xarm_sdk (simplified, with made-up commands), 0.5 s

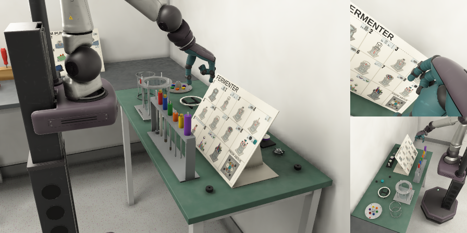R 428 -103 338, 0 0 -100, 100 1 0, 41, tips 15 8 124, 16 84 125, 6 43 74, -10 40 66, -21 39 60. Base. Camera 33 -1090 711, 27 86 -43, 96 -30 0
arm.set_servo_cartesian([427.9, -102.6, 337.7, -179.7, 0.2, 90.6])
arm.set_gripper_position(361)
arm.move_thumb(15.3, 8.1, 124.4)
arm.move_index(15.6, 84.3, 125.2)
arm.move_middle(5.9, 43.4, 74.0)
arm.move_ring(-10.1, 40.2, 66.4)
arm.move_little(-21.4, 39.1, 59.9)
base.move(0.0, 0.0, 0.0)

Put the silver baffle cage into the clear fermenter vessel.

arm.set_servo_cartesian([442.1, 30.1, 312.0, -179.6, 0.2, 91.1])
arm.set_gripper_position(324)
arm.move_thumb(15.3, 10.9, 124.4)
arm.move_index(15.5, 82.5, 125.2)
arm.move_middle(5.9, 43.4, 75.0)
arm.move_ring(-10.1, 40.4, 66.3)
arm.move_little(-21.4, 39.1, 58.9)
base.move(-0.3, -0.1, 0.0)
